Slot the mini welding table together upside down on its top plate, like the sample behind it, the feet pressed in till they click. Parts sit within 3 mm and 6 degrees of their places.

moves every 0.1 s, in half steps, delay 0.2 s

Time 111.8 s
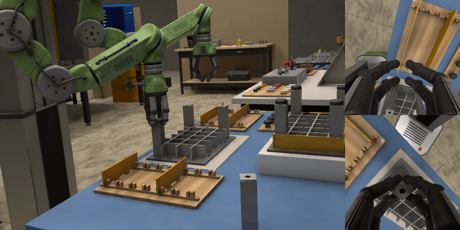C512 R483564537500600501469499595000t520492645i518508646m482509645r482490646e416525506 L531545638500600500598500479010t519513647i518487646m482488646r482513647e462505612

R497502499i501457466m501458467r501543466
Ri501457466m501458467r501543466
Rt498522487i501465477m501466478r501535477
R497500499t499508496i500487494m500487494r500513494
R496498499t500499500i500500501m500501500r500499500
Rt500499500i500501500m500501500r500499500
R497494499t500499500i500502500m500502500r500499500
R497474499t500499499i500502499r500499499
R502452493t499495500i500507500m500505500r500495500
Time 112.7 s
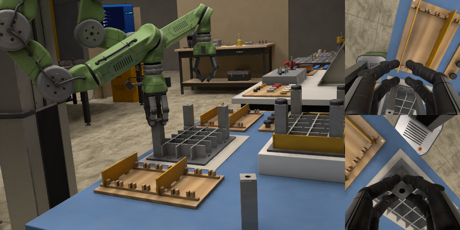C512 R482563537500600501469498595005t520489646i518510647m482511646r482487646e416525506 L531545638500600500598500479010t519513647i518487646m482488646r482513647e463505612

R517450474500498500500t499487500i500513499m500512500r500488500
R536458448500496500500t499488501i500512500r500490500
R555470423500494500500i500508500m500508500r500493500
R568482404499492498500r500498500
R566492392497490499500
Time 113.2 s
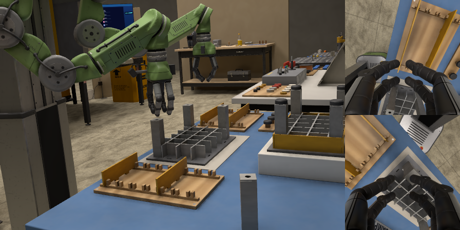C512 R488553529500600502467498594029t519477646i518523646m482522646r482477646e419518506 L531545638500600500598500479010t519513647i518487646m482488646r482513647e462505612

R557496385497490499500
R545496380497488499500
R536498377497488499500
R531500374497488497500
R531500374497488497500
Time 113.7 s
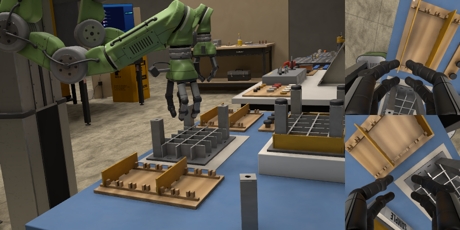C512 R504551499499600502458498591032t519476646i518524646m482524646r482476646e430513504 L531545638500600500598500479010t519513647i518487646m482488646r482513647e462505612

R533498376497488499500
R535498375497488499500
R535500375497488499500
R535500375497488497500
R535498375497488497500
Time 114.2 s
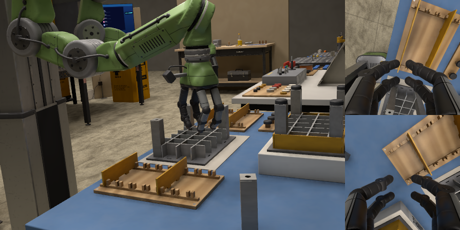C512 R513551465499600502448498585032t519476646i518524646m482524646r482476646e443509494 L531545638500600500598500479010t519513647i518487646m482488646r482513647e462505612

R536498377497490497500
R536502377497490497500
R537506381497490497500
R536512390497492497500
R531518408497494497500
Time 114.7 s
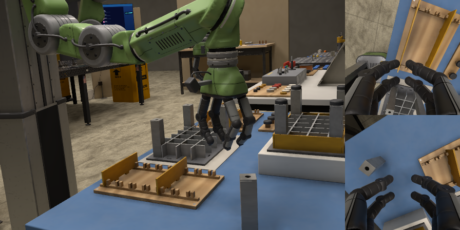C512 R523552431499600502439498579032t519476646i518524646m482524646r482476646e458501476 L531545638500600500598500479010t519513647i518487646m482488646r482513647e462505612

R520526439497496497500
R510530472
R502520493497498497500
hold
R499498503497500499500
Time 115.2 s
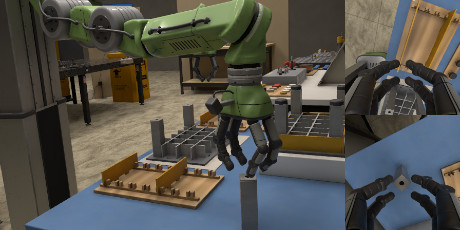C512 R529559414499600501436499577032t519476646i518524646m482524646r482476646e468492461 L531545638500600500598500479010t519513647i518487646m482488646r482513647e462505612

hold
R501502502t500502500i500498500m500498500r500502500
R499514503500506500500t500504500i500496500m500496500r500504500
R498526501500510500500
R498528501500508500500t500504500i500496500m500496500r500504500
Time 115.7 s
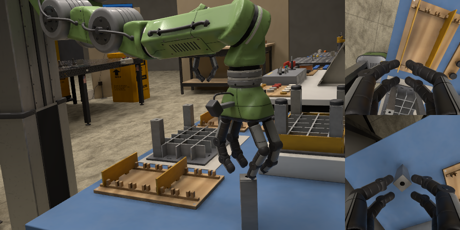C512 R529559414500600500436500577031t519477646i518524646m482523646r482477646e468493462 L531545638500600500598500479010t519513647i518487646m482488646r482513647e462505612

R497522503t500504500i500496500m500496500r500504500
R497512503t500504500i500496500m500496500r500504500
Rt500504500i500496500m500496500r500504500
Rt500504500i500496500m500496500r500504500
R498498501t500504500i500496500m500496500r500504500
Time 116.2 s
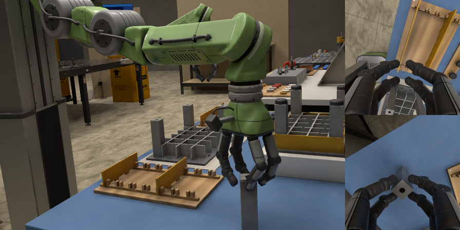C512 R529566414500600500440500580018t519483646i518518646m482517646r482483646e468494461 L531545638500600500598500479010t519513647i518487646m482488646r482513647e462505612

Rt499504500i500496500m500496500r500504500
Rt499504500i500496500m500496500r500504500
Rt500499500i500496500m500496500r500504500
Ri500501500m500501500r500501500
Rt500513494i500482492m500482492r500517492
Rt500525487i500467480m500467480r500533480
